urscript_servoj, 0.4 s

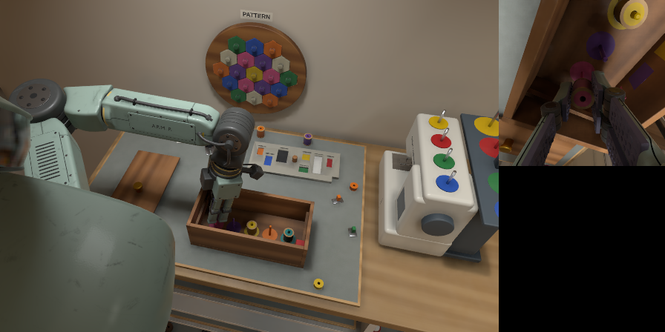R joints -45 100 86 133 -106 -97 151, 520 -89 71, -11 18 -98, -86 -50 0, 21. Torso joints 605. Base. Camera 70 -277 788, 64 15 -76, 23 -97 0
servoj([-0.7809, 1.7409, 1.4926, 2.3246, -1.8507, -1.6987, 2.6354])
rq_move(210)
set_torso([0.605])
set_base([0.000, 0.000, 0.0000])

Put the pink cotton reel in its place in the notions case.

servoj([-0.7734, 1.7136, 1.5424, 2.3303, -1.8002, -1.6798, 2.6290])
rq_move(227)
set_base([0.000, 0.000, -0.0002])
